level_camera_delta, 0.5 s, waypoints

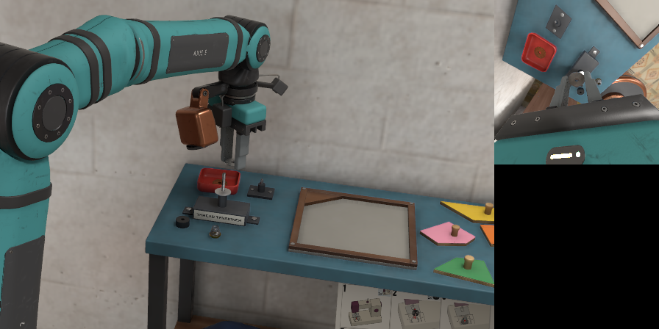R 24 673 1362, 1 100 1, 65 0 -76, 28. Camera 787, 3 45 89, 100 -7 0

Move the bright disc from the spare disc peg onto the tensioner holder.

R485501480499500500473
